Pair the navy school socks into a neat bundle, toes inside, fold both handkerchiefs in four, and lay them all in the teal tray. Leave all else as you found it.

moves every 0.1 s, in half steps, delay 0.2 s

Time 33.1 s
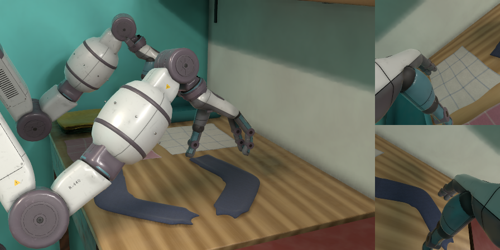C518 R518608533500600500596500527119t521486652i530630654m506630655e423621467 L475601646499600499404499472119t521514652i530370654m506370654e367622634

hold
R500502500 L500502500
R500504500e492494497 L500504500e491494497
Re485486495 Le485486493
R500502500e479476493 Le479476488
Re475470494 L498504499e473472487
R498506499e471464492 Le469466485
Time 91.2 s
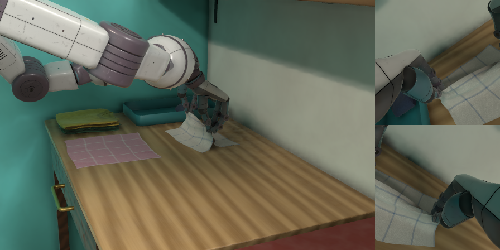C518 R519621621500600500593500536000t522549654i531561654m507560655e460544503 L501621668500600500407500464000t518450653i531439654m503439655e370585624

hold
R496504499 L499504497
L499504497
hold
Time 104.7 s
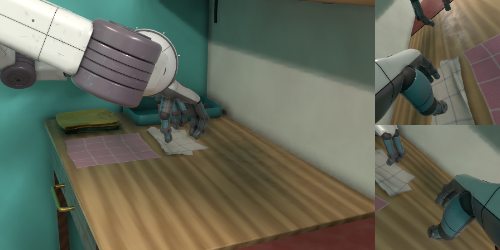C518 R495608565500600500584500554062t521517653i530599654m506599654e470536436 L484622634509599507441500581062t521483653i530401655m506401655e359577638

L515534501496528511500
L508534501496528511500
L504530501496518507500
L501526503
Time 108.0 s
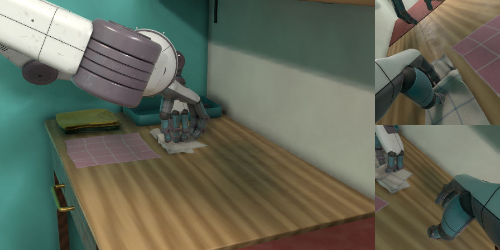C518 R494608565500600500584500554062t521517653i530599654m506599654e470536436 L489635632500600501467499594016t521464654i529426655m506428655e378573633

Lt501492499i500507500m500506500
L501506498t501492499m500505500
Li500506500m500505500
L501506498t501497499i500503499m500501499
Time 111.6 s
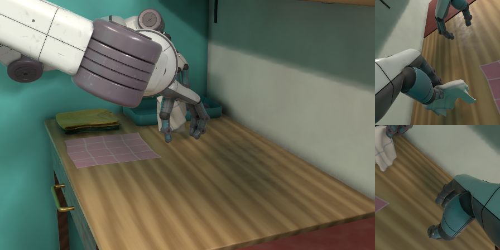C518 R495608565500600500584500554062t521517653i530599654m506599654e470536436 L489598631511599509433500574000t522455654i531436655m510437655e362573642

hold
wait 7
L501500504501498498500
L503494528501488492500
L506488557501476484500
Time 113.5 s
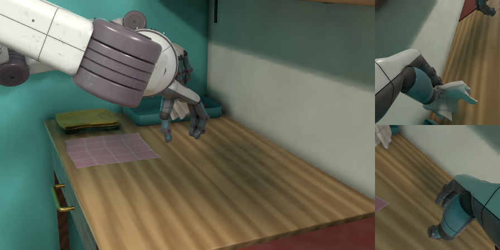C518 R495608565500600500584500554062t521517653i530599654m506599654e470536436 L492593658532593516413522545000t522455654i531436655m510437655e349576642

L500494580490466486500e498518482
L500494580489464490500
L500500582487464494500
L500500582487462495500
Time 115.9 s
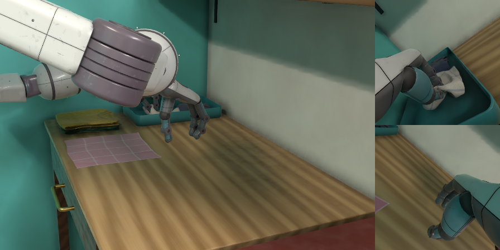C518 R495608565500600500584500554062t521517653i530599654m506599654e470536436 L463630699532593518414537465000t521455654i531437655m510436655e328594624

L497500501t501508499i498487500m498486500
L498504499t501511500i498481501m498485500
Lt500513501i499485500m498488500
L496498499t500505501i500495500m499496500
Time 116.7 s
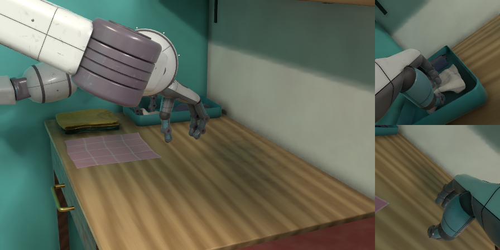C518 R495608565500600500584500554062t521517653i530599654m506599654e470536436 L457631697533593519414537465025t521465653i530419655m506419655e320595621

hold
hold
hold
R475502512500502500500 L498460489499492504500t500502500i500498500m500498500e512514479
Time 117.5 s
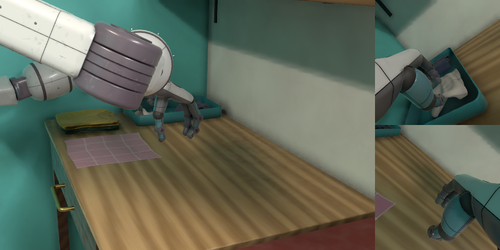C518 R489608568500600500585500552062t521517653i530599654m506599654e470538438 L456622694529594519416535458032t521468653i530416655m506416655e322597618

R432506532498506499500e497520546 L480452409492478512500t500511500i500490500m500490500
R434506532500506500500e497520547 L476472403489482513500
R434508532500508500500e492524548 L471488399486488516500
R435510531500508500500e490528549 L464504401485498518500
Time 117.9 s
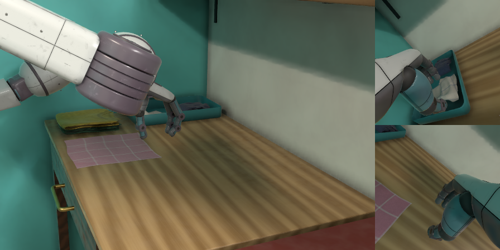C518 R475609574500600500588500548062t521517653i530599654m506599654e469543446 L452609678520596518421527444058t521481653i530403655m506402655e326603607

R434510532498506499500e487526551 L461512402486508516500
R435514531498506499500e487528551 L455524409487516514500
R434516532500506500500e485530552 L450528411489520513500
R435522529500508500500e481532550 L444536416489522513500
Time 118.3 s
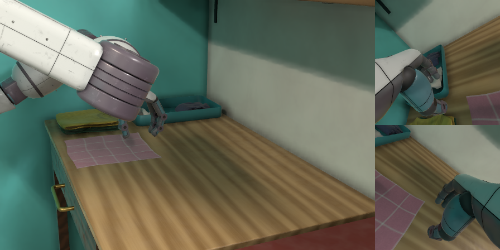C518 R464611580500600500590500544062t521517653i530599654m506599654e467548455 L446609661511599510420515442062t521483653i530401655m506401655e324606599

R439524530500508500500 L440540421492524512500
R444530527500506500500 L434544427492524510500
R447538524498506499500 L433546435492524510500
R466526514 L455530459494516506500
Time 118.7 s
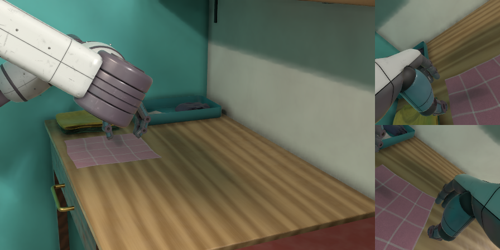C518 R450615586500600500592500539062t521517653i530599654m506599654e464554465 L434617642503600503411504455062t521483653i530401655m506401655e312606595

R487510506 L482512483
L499502497
hold
R500502500
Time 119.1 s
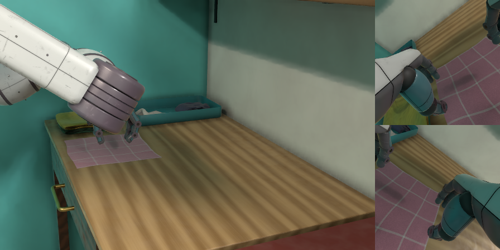C518 R444619589501600499593500537062t521517653i530599654m506599654e460559471 L426621635500600500407501463062t521483653i530401655m506401655e300605592

hold
L497500501
R497500501 L497500501
hold
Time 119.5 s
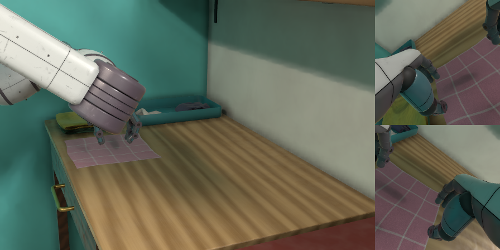C518 R444620589500600499593500537062t521517653i530599654m506599654e460559471 L426622635500600500407500463062t521483653i530401655m506401655e300605593

hold
hold
R501520503e497504501 L499520502
R505540504e493510502 L501542503
R505556504e489518501 L501558503
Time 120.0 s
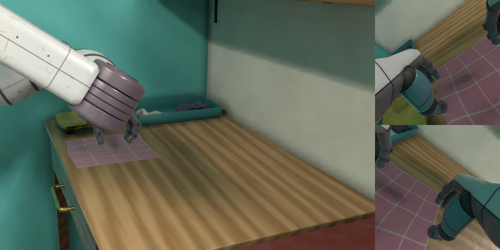C518 R444620589500600500593500537062t521517653i530599654m506599654e460559471 L426622635500600500407500463062t521483653i530401655m506401655e300605593

R504552501e488518498 L502552501
R500540500e490516499 L500540500
R500526500502502501500e492510497 L498528499
R500520500 L500522500
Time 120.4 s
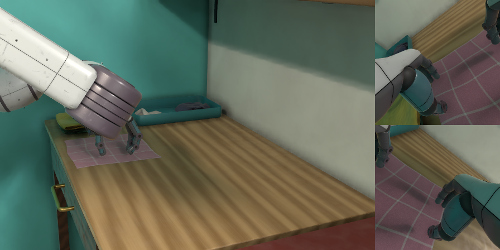C518 R445629590500600499593500537062t521517653i530599654m506599654e458562471 L426631636500600500407500463062t521483653i530401655m506401655e299605590

R500520500 L500520500
L500514500
R498510499
hold
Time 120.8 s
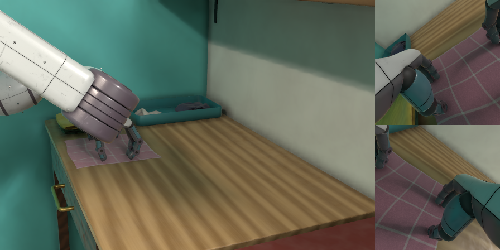C518 R445634590500600500593500536062t521517653i530599654m506599654e457564471 L426635636500600500407500463062t521483653i530401655m506401654e298605588

Rm500500501
Ri500499501
R502508501t500504500i500497500m500497500 L502508501t500496500i500504500m500504500
R506508502t500505500i500495500m500495500 L506508502t500494500i500505500m500505500
R509508503 L509508505m500505500
R511508504i500495500m500496500 L509508505i500506500m500505500
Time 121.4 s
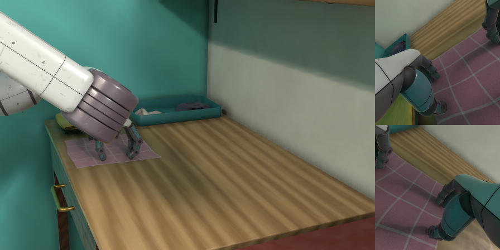C518 R445633590500600500593499536061t521517653i530599655m506599654e456564471 L426635636500600500407500463062t521483653i530401655m506401654e298605588

Rt501504500i500495500m500496500 L507508504i500506500m500505500
R508508503i500496500m500496500 L507508504t501495500i500506500m500505500
R508508501t500504500i500496500m500496500 L507506504i500506500m500505500
R508508501t500505500i500496500m500496500 Lt500495500i500506500m500505500
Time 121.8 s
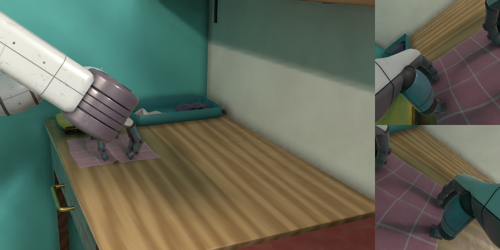C518 R446633590500600500593500536053t521520653i530594654m506593654e457564471 L427635636500600500407500463053t521480653i530406655m506408654e299605589

R508508503i500496500m500496500 L505506504t500495500i500507499m500505500
R506508502t500505500i500496500m500496500 L506506502t500495500i500507499m500505500
R506508502t501505500i500496500m500496500 L507506504t500495500i500506500m500505500
R508506501t501505500m500496501 L507506504t500494500i500504500m500505500
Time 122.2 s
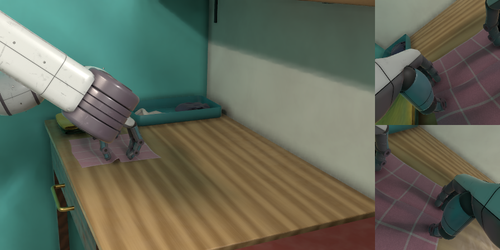C518 R447633591500600500593500536046t521522653i530590654m506588654e457564471 L428635637500600500407500463044t521478653i530412655m506415654e300606590

R508506503t500506500i500496501m500496501 L507506504t501493500i500504500m500505500
R508506503t500506500i500496500m500495500 L507506504t501493500i500505500m500505500
R506506502t500506500i500496500m500495500 L507506504t501492500m500505500
R506508500t500506500i500495500m500495500 L508506503t500492499i500505500m500505500
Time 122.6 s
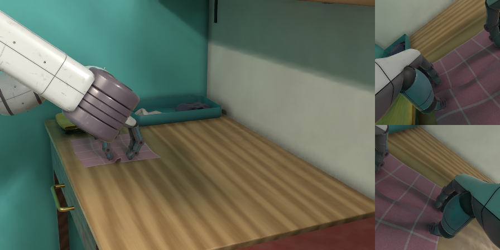C518 R448633591500600500593500536037t521526653i530585654m506582654e457563471 L429635637499600500407499463035t521475654i530419654m506421654e301606590

R508506501t500507500m500495500 L508506503t500492499i500505500m500505500
R510506501t500507500i500495500m500495500 L508506503t500492500i500505500m500505500
Rt500507499i500495500m500495500 L505504504t500494500i500505500m500505500
R508506503t500508499i500495500m500495500 L505504504t500493500i500505500m500505500
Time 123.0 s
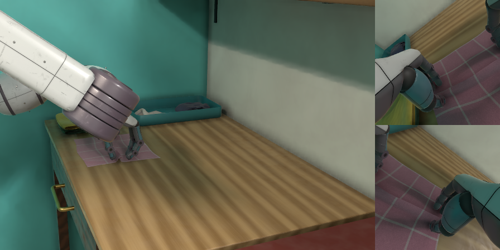C518 R449633592499600500593501536026t521531654i530580655m506576655e457563471 L430635637499600500407499463022t521469653i529425655m506428655e303606591

R508506503t500508499i500495500m500495500 L507506504t500491499i500506500m500505500
R506506502i500495500m500495500e505494504 L508506503t500492500i500506500m500505500
R506506502t500505500i500495500m500495500 L506506502t500492500i500506500m500505500
R506506502t500504500i500495500m500495500 L506504502t500493500i500506499m500504500
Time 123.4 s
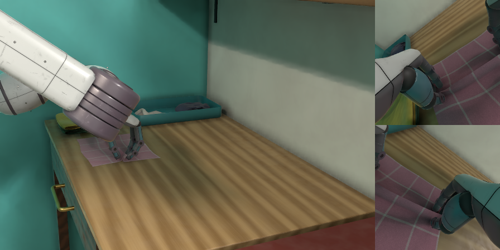C518 R450633592500600500593500536012t521539653i530573654m506570655e457563472 L431635638500600500407499463010t521463654i530431655m506434655e304606591

Rt500505500i500495500m500495500 L506506502t500491499
Rt500506500i500495500m500495500 Lt500491499
Rt500507500i500494500 Lt500491499
Rt500507499i500494499 Lt501489497i500506498m500503499
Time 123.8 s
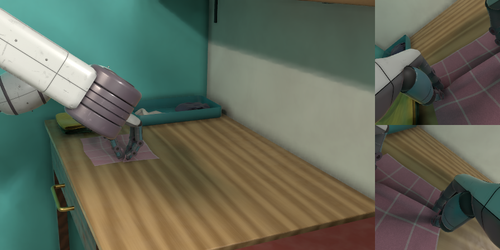C518 R451633592500600500593500536003t521542654i530567655m506563655e458562472 L432635638500600500407500463000t521457654i530438655m506439655e304606592

R504506499t500509499 Lt503476491i499516494m501507496
Rt500505499i500498499 Lt505464483i498525488m501511493
Rt502519494i499489496m500494497 Lt505460481i498528487m501512493
R504504499t504533487i499479491m501490494 L499500502m502511494
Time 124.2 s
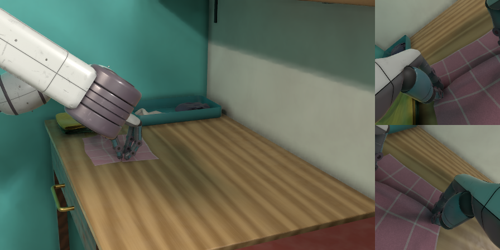C518 R451633592499600500593501536000t521544655i530563655m506561655e458562472 L432635638500600500407500463000t521454654i530437655m506440654e305606592

R504496499t505541481i499473487m501487492 L499494502e503500497
R504480499i499474487 L500480500e506500502
R502460501 L501464498e508500507
R500448500 L500444500e511496517
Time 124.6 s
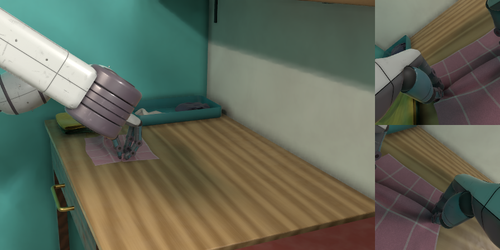C518 R451633592499600500593501536000t521546654i529562655m507560654e458562472 L432635639500600500407500463000t522453654i531439655m509441654e305606592

R498442499 L499430497e514496522
R500450500 L498436499e514494522
L499470497i498523488e508498513
L500494500e504500506
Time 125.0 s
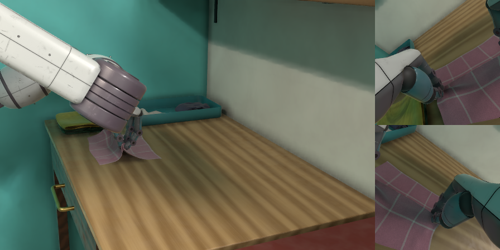C518 R451623592500600500593500536000t522547654i530561654m510560655e460558472 L433624639501600501407501463000t522452654i530441654m509441654e307606594

R498502499 Lt505462482e504500501
hold
hold
hold
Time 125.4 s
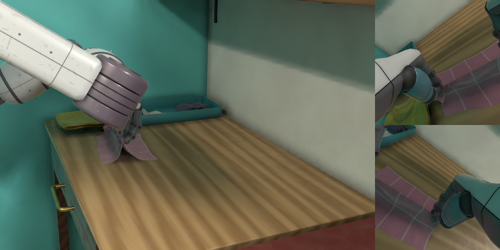C518 R451620592500600500593500536000t522547654i530561654m510560655e461557472 L432620639500600501407500463000t521452653i530441654m509439655e307605596

R501504498
R503504499
hold
R499504497
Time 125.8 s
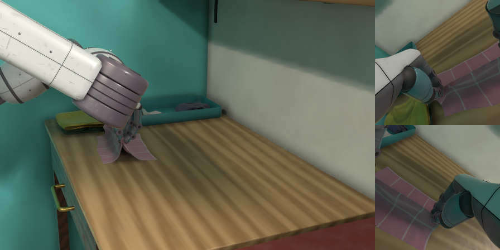C518 R451620592500600500593500536000t522547654i530561654m510560655e461557472 L432620638500600500407500463000t521452653i530441654m509438656e308605596

hold
hold
R500500500
hold
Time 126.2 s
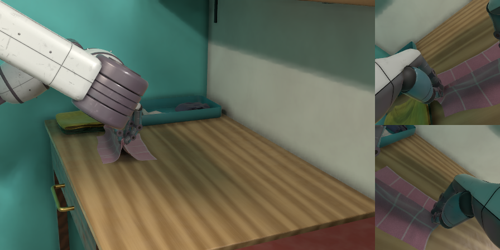C518 R451621592500600500593500536000t522547654i530561654m510560655e461557472 L432620638500600500407500463000t521452653i530441654m509438656e308605596

R500476500 L500478500
R500442500 L502446501
R508414503e521462505 L511420506
R515414505e524456510 L518420508
R533426513e523456512 L535432514
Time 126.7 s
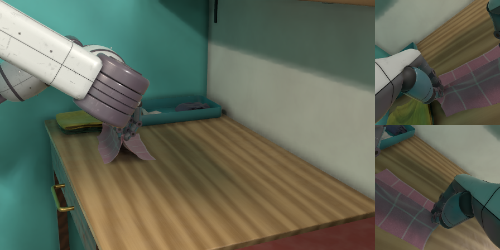C518 R451616592500600500593500536000t522547654i530561654m510560655e462556472 L432616638500600500407500463000t521452653i530441654m509439655e309605597

R550440521 L552446522
R567476527496500505500 L567480527498500506500
R573516527495500509500 L574518530497500509500
R573550527495500513500e498502512 L573550529494500513500
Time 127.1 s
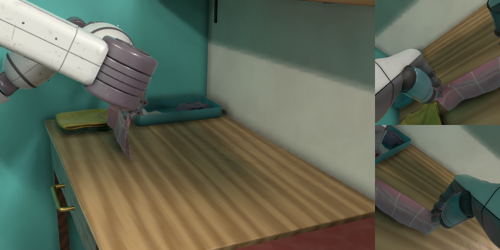C518 R457600594500600500593500536000t522547654i530561654m510560655e466547474 L439602641500600500407500463000t521452653i530441654m509438656e320603606

R569560526495500513500e495506515 L569560528494500513500
R568564525495500513500e492508518 L565562526495500513500
R564568524497500514500e488512523 L565566526495500513500
R564568524497500514500 L565566526496500511500
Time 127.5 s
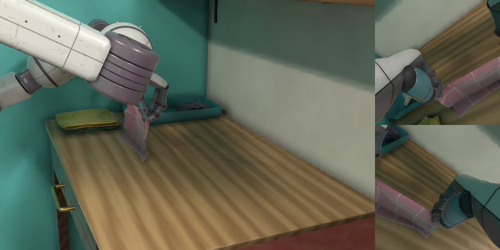C518 R471607600492600496593509536000t522547654i530561655m510561655e466546477 L453608646492600496407491464000t521452653i530441654m509438656e335601611

R568566523496500511500 L567564527496500511500
R569562526496500511500 L569560528496500511500
R573558527496502511500 L573556529496500511500
R577548528498502512500e483496562 L576546530496500511500
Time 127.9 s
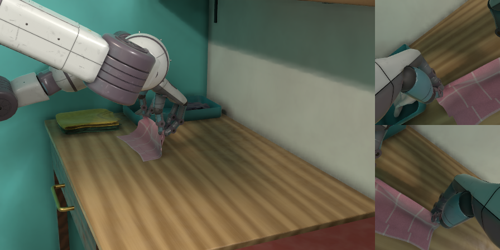C518 R483619605482598492591520536000t522547654i530562655m510561655e464548484 L465621651482598493409481464000t521452653i530441654m509438656e349597614

R581542530496500511500e482488572 L580540531496500511500
R564526522497500508500t503533486i498480491m497490494e484486558 L561524525497500508500t504469487i499517492m498510493
R534512512t501513494i499501499m496502497 L533512513t502489495i500500498m497498497
R512502502t499494499i499513500m497514500 L511502506t501508500i500485501m497486500
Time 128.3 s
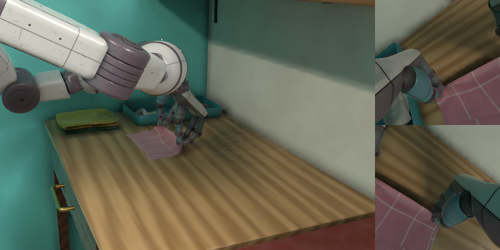C518 R498629610473596489589529535000t522548654i531562655m510561655e460548496 L480631657473596489411471465000t521451653i530441654m509438656e367591616

R504498499t500489500i500517501m498515500 L504498501503500499500t501513501i500483502m498485500
R504502499t500485501i500515499m499516501 L504500501t501515501i500482501m499486500
R508502503t500492500i500506499m499507500 L508502503t500507500i500492499m500494499
R509504503t500498500m500502500 L508504503i500498499m500498500
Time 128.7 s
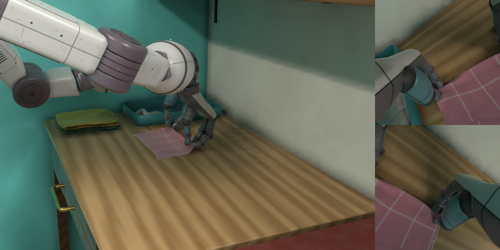C518 R502630612471595488589531534009t521544653i530574655m506573654e459547501 L484632659471595488411469465009t521457653i530428655m506426655e373588617

R507500504t500501500i500499500 L508500503
hold
hold
hold
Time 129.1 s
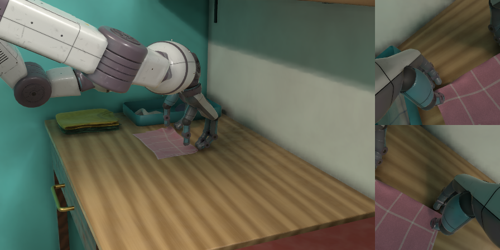C518 R504631612471595488589531534023t522536653i530580654m506579654e458546502 L486633659471595489411469465023t522464653i530420654m506420655e374587617

R500502500
hold
hold
hold
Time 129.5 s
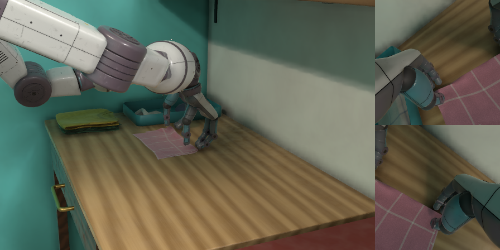C518 R504631613472595489589531534022t521537653i530580654m506579654e458546502 L486632659471595489411469465023t522464653i530420654m506420655e374587617

R499498502
R501496503 L503500499
hold
hold
hold
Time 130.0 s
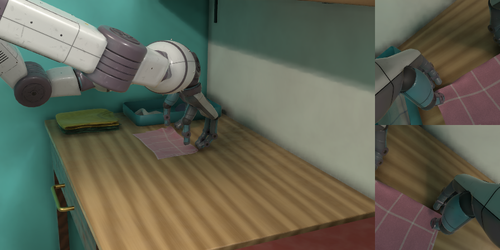C518 R504630613472595489589530534022t521537653i530580654m506579654e458546503 L486632659471595489411469465023t521464653i530420654m506420655e374587617

R506468502t500497500i500502500m500503500 L506468502t500502500i500498500m500498500
R511434499t500494500i500506500m500506500 L511436504500502500500t500506500i500494500m500494500
R506414477504496495500t500491500i500509500m500509500 L512428502499514496500t500509500i500491500m500491500
R490428442506490489500t500489500i500510500m500510500e545482399 L501458490500528494500t500511500i500490500m500490500
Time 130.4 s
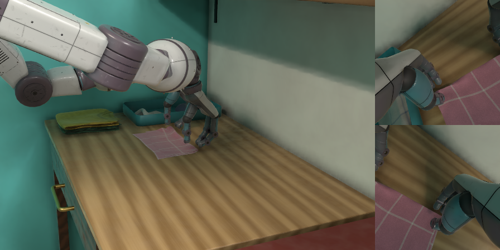C518 R505627613472595489589531534025t521535653i530581654m506581654e459546502 L487629659471595489411469465025t521465653i530419654m506419655e374587617

R480452411507488485500t500489500i500511500m500511500e546496364 L493480478501536492500t500511500i500489500m500489500
R477460399509488486500t500489500i500510500m500511500e538498357 L495478471501538490500t500511500i500490500m500489500
R475474392508488488500e524502356 L495482471499538489500i500493500m500493500
R474484390506488487500m500503500e514502359 L494492468499538489500
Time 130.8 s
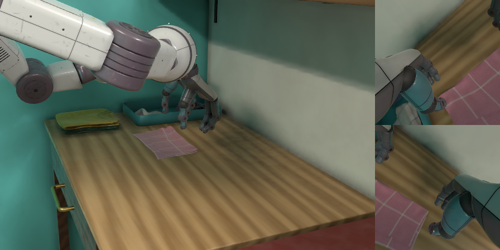C518 R504613602481598491589521541052t521522653i530594654m506594654e467542486 L488620657475597495405474483052t521478653i530406655m506406655e374585620

R474488390506488487500e505502362 L493496470499538489500
R472492389506488487500e498500364 L492498468501538490500
R472494389507488485500e489498365 L492500468501538492500
R475494394506488487500e484496374 L493500466499538491500
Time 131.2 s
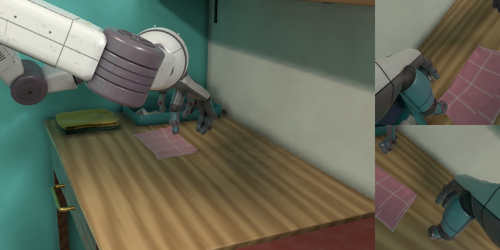C518 R500609583491599495587510548062t521517653i530599654m506599654e470542457 L487618652481598501402481505062t521483653i530401655m506401655e369586622

R483498431504492493500e486498417 L494500468499538489500
R493502470 L492506468499538489500
L491508470499536491500e488508498
L493508472499536491500e490504499
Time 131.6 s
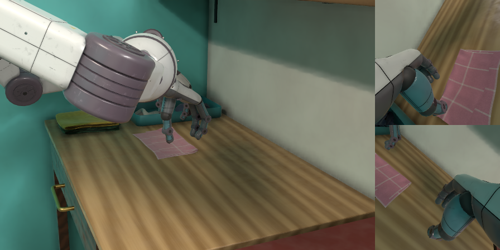C518 R495608563500600500584499555062t521517653i530599654m506599654e468542434 L486618645490599506407488534062t521483653i530401655m506401655e365587622

L493508470499538491500e492504499
L494506468501538490500
L492508468501538492500
L491508470501538492500
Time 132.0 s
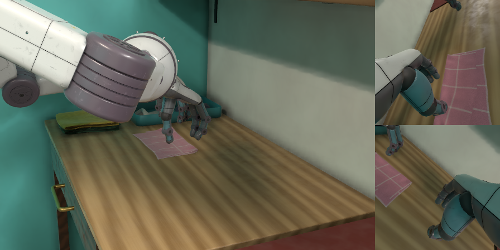C518 R496608564500600500584500555062t521517653i530599654m506599654e468542433 L484619639499600508418494557062t521483653i530401655m506401655e363589622

L493508472499538491500
L493512472499534491500
L496508482500522494500
hold
